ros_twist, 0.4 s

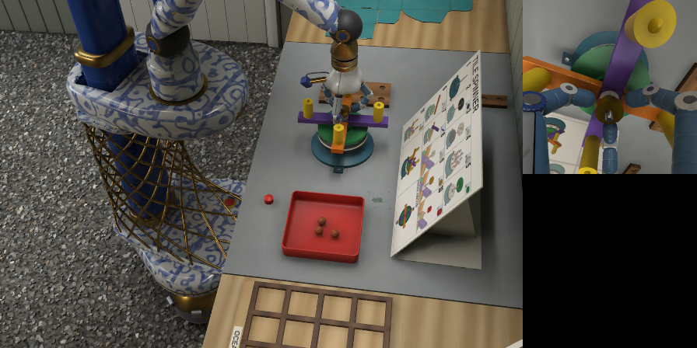R 528 27 113, 0 0 -100, -11 99 0, 39, tips 0 -27 132, 23 14 133, -24 14 133. Base. Camera 983 -1106 1228, -36 58 -73, 89 46 -7

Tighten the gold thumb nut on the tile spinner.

twist: {linear: {x: 0.000, y: 0.001, z: -0.001}, angular: {x: 0.00, y: 0.01, z: 2.02}}
gripper: {position: 0.039}
thumb: {thumb_x: 0.000, thumb_y: 0.000, thumb_z: 0.000}
index: {index_x: 0.000, index_y: 0.000, index_z: 0.000}
middle: {middle_x: 0.000, middle_y: 0.000, middle_z: 0.000}
cmd_vel: {linear: {x: 0.000, y: 0.000}, angular: {z: 0.000}}
